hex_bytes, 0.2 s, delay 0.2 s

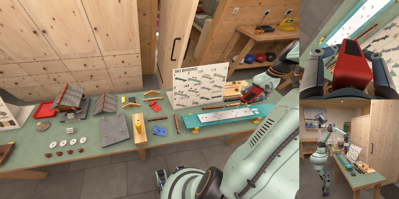R 566 452 386, 0 100 0, -47 0 89, 30, tips 0 -28 145, 8 23 141, -16 5 143. Base. Head -9 52. Camera 678, 0 78 62, 100 0 0

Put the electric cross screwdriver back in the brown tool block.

9EE8E77EC8007F9746CE180080080080F7F380180F80E80C800800800800800
